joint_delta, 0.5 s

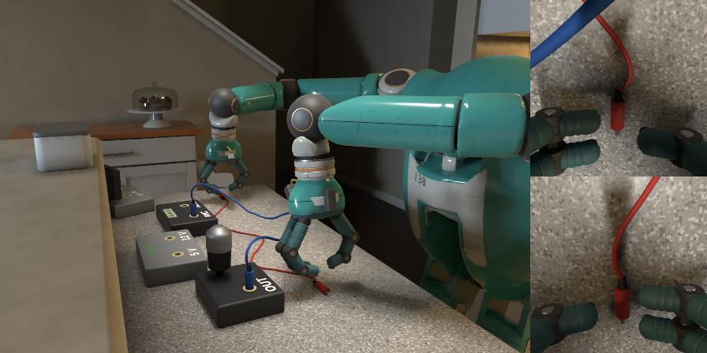R joints 66 76 -53 95 -98 96 -140, 468 -406 931, -4 -15 -99, 99 -13 -2, 27, tips 0 -23 130, 12 21 131, -12 21 131. L joints 92 38 -72 78 -95 96 -125, 528 113 943, -1 15 -99, -100 6 2, 24, tips 0 21 128, 12 -20 130, -12 -20 130. Torso joints 476. Base. Camera 902 615 1250, -47 -85 -24, -88 48 0

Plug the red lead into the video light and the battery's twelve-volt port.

Rt500500500i500501500m500500500 L495485489483482486506502t500501501i500499501m500499501 B500500500
